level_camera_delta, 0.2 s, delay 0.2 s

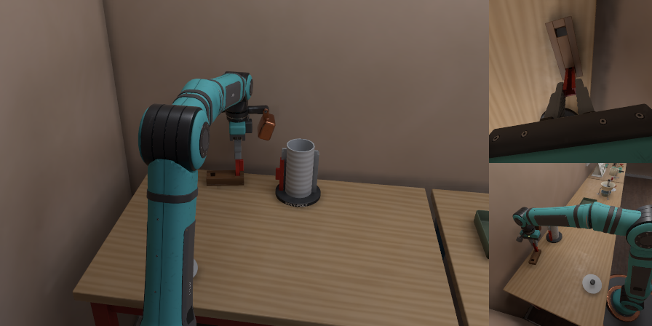R -28 777 1363, 0 100 0, -2 0 100, 18. Camera 883, 0 51 86, 100 1 0

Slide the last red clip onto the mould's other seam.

R500476501500500500482
